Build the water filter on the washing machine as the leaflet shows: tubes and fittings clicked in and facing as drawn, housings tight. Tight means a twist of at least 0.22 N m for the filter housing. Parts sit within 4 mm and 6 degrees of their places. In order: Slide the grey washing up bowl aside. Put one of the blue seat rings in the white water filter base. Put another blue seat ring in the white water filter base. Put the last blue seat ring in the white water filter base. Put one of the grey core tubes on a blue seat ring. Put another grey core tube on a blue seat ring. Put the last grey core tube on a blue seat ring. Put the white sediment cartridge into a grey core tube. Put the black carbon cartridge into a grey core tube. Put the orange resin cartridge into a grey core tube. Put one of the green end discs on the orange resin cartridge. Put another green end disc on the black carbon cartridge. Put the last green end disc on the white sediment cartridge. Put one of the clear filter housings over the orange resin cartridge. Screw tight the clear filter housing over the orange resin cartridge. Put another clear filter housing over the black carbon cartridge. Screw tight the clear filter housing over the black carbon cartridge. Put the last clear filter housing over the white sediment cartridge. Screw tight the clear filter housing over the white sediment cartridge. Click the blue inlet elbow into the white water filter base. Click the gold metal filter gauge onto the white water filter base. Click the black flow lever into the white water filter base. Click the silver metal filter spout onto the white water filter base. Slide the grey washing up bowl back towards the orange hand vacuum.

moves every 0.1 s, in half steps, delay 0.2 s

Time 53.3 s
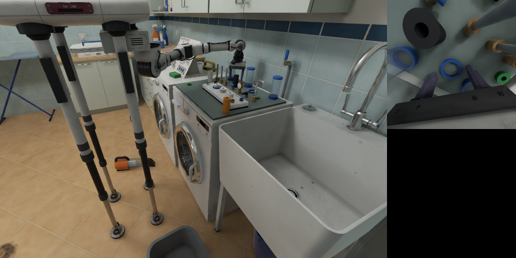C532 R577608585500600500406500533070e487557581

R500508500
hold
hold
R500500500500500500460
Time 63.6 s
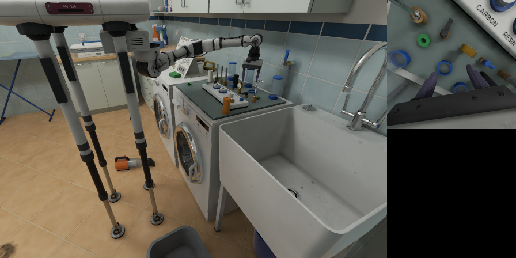C532 R591596538499600499406499534070e506549565

R518534502501498498500
R508522501
R502510501500500500500
hold
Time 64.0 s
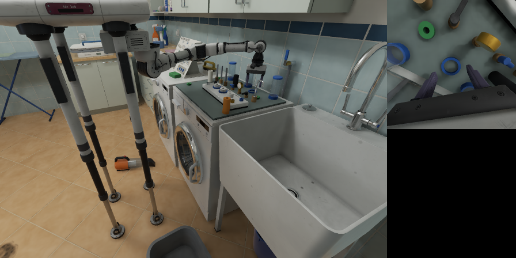C532 R596603539500600500406500533070e509553562

hold
hold
R502520501
R502538501
R500540500
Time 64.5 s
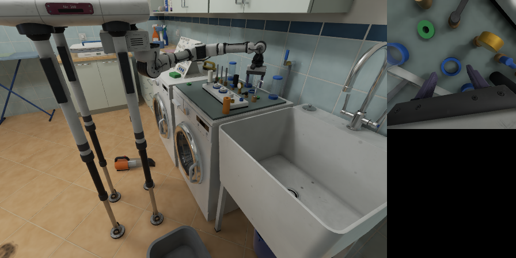C532 R596605539500600500406500533070e509554562

R500530500
R500516500
hold
hold
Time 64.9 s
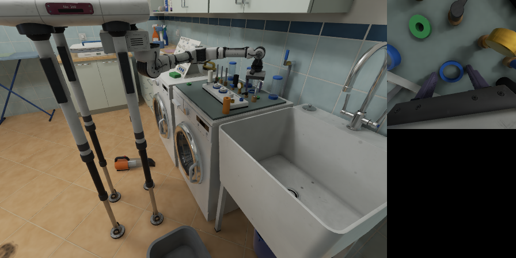C532 R596611539500600500406500533070e509558563

hold
R500500500501500498460
R500500500501500498460
R500500500500500500460
hold
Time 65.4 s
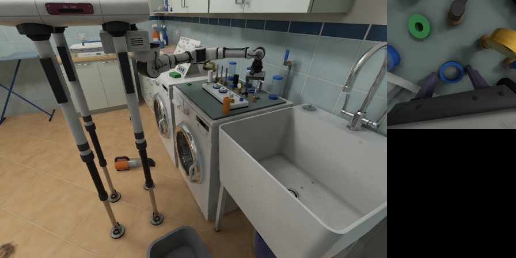C532 R596611539501600500406500533070e509558563

R500500500500500500460
R500500500500500500460
R500500500500500500490
R500500500500500500490
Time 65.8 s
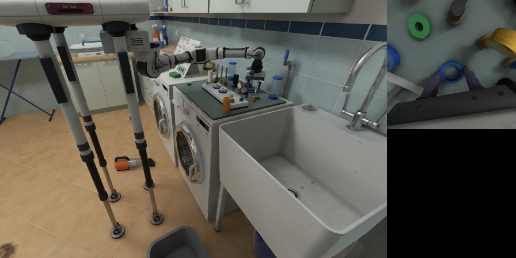C532 R596611539500600500406500533054e509558563

R499492497500500500490
R498478495e496482500
R493462485
R485450467
R473446445498502499500
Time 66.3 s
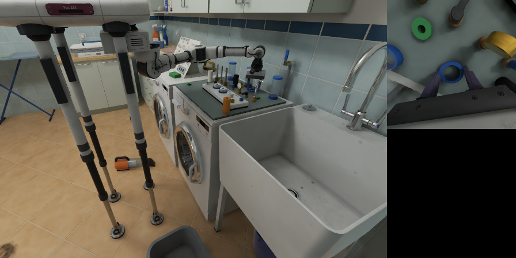C532 R596607537500600500406500533054e509555563

R460446430
R447452425499502502500e488472509
R431462426e482474515
R419478432e475486523
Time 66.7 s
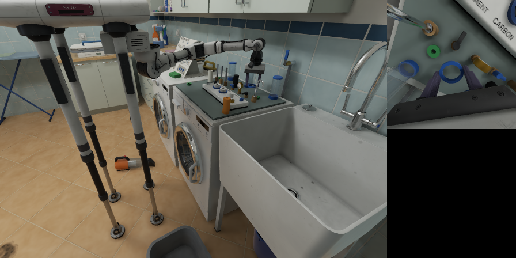C532 R587595523501600500406501535054e507549564

R411496440e474496525
R410502448e471496526
R413506453
R423508459499498502500
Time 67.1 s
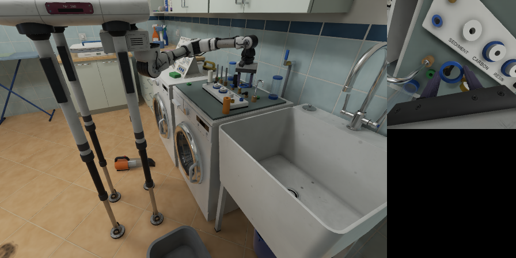C532 R569593510501600500406501535054e501547569

R438508466
R452506474499498502500
R465506481e493500506
R479506488e497496501
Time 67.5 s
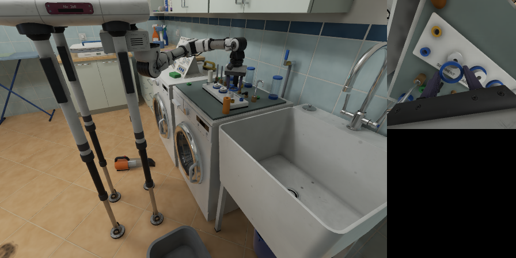C532 R555594502500600500406501533054e498548572

hold
hold
hold
hold
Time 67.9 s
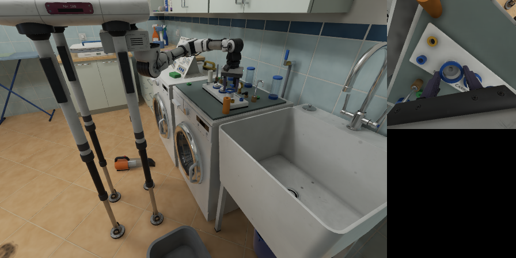C532 R552595500500600500406500533054e498547573

hold
R501502498
R501506498
R501510498
R501510498
R501510498
